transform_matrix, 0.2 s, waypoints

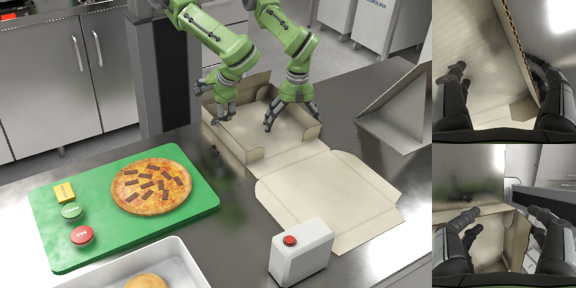R 477 -126 76, -51 -3 -86, -86 -5 51, 82, tips 18 -49 146, 18 49 147, -18 50 146, -18 -49 147. L 602 75 16, 1 1 -100, 47 88 1, 126, tips 18 74 146, 18 -74 147, -18 -74 146, -18 75 146. Base. Camera 1381 -633 780, -67 39 -63, 50 87 0
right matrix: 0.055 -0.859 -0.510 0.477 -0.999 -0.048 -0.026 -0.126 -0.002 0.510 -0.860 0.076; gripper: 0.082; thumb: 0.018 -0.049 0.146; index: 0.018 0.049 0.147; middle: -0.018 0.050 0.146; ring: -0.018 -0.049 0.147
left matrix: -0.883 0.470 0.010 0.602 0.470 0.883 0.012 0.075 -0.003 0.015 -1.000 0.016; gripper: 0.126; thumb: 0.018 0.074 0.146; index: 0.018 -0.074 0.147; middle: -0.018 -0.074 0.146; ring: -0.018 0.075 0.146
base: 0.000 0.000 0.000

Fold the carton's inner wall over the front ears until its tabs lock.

right matrix: 0.055 -0.929 -0.365 0.508 -0.998 -0.052 -0.018 -0.126 -0.003 0.365 -0.931 0.064; gripper: 0.083; thumb: 0.018 -0.050 0.146; middle: -0.018 0.045 0.147
left matrix: -0.884 0.466 0.013 0.600 0.467 0.884 0.034 0.076 0.004 0.036 -0.999 0.011; gripper: 0.117; index: 0.018 -0.069 0.149; middle: -0.018 -0.071 0.148; ring: -0.018 0.073 0.147
base: 0.000 0.000 0.001
